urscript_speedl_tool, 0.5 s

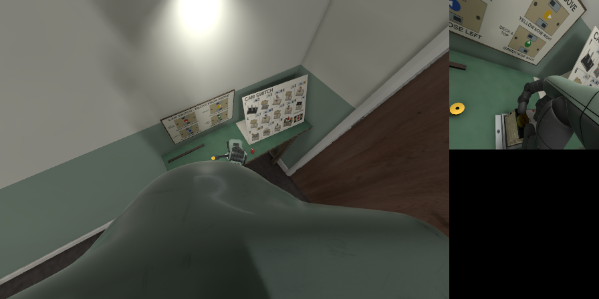R 49 893 431, 0 100 3, 9 -3 100, 0, tips 9 42 128, 36 70 130, 8 54 84, -13 50 74. Camera 965, 0 89 45, 100 0 0

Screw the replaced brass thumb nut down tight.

speedl(in_tool([0.000, 0.000, 0.000, 0.00, 0.00, 0.00]), a=5)
rq_move(255)
set_thumb([0.012, -0.005, 0.000])
set_index([-0.007, 0.005, 0.000])
set_middle([0.000, 0.000, 0.000])
set_ring([0.000, 0.000, 0.000])
